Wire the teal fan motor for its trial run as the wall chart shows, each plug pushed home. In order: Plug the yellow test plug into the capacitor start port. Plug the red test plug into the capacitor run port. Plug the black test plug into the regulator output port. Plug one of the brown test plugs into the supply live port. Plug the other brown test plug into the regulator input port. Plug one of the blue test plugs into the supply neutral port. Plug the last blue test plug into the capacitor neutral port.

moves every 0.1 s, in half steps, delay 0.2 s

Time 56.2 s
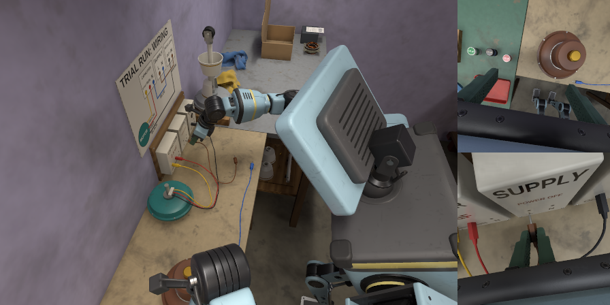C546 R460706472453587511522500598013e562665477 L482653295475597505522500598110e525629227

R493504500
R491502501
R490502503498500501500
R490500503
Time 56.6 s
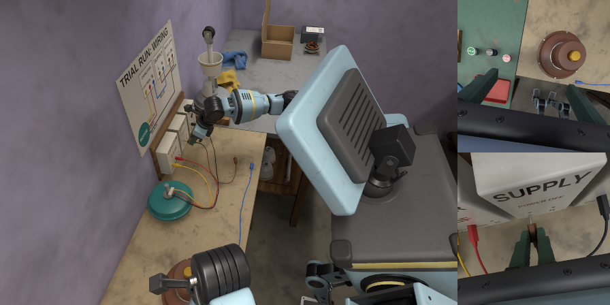C546 R459706473453587511523500597013e560665476 L482653295475597505522500598110e525629227

R489500502
R488500503
R485500502
R485500502
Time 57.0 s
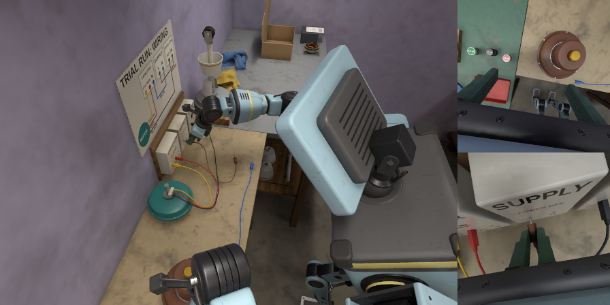C546 R457706473453587511523500597013e559666475 L482653295475597505522500598110e525629227

R487500501
R483500503
R481500504501500502500
R480502505
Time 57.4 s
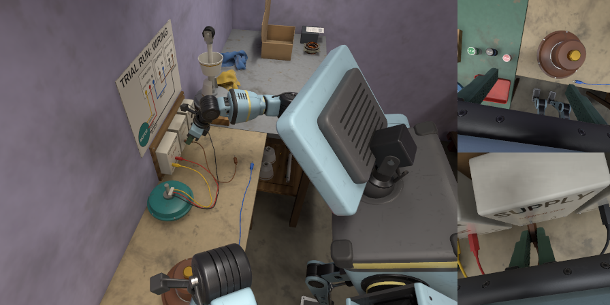C546 R456706474453588511523500597013e557665474 L483653295475597505522500598110e525629227

R485502502
hold
hold
hold
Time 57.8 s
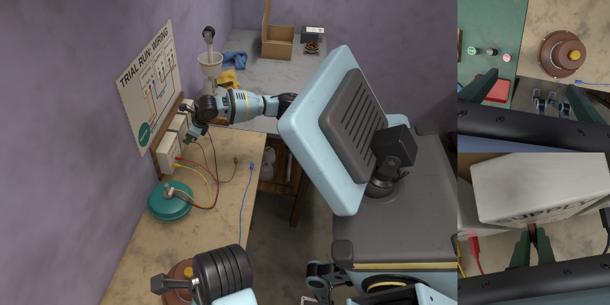C546 R455706474454588511523500597013e556665473 L483653295475597505522500598110e525629227

hold
R494502501
R502502499
R503500498
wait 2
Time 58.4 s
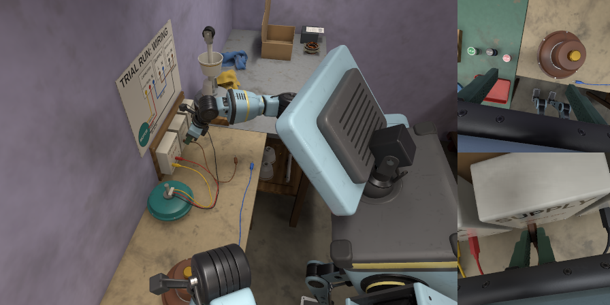C546 R455706474453587511523500597013e557666474 L482653296475597505522500598110e525629227

R502500499500500500511
hold
hold
hold
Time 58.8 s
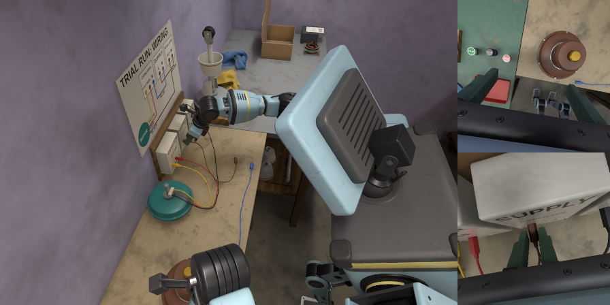C546 R455706474452587511523500597024e557666474 L482653295475597505522500598110e525629227

R502500499
R503496498
R508488498
R515478498
R525474494500504500500
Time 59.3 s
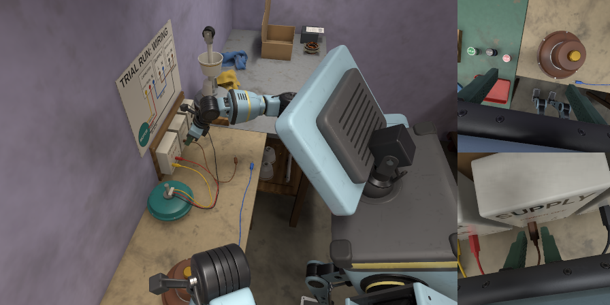C546 R456706473453587511523500597024e558665475 L482653295475597505522500598110e525629227

R535478493500512500500
R543482490500518500500e529488520
R551492488499524498500e529490520
R553502484499530498500e526498517
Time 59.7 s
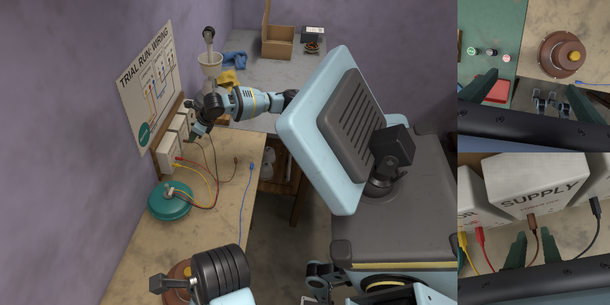C546 R462701472453587514529500596024e563663478 L482653295475597505522500598110e525629227

R557508482500534500500e524504513
R558508484498534501500e523502512
R558510484497534499500
R558510484499536498500
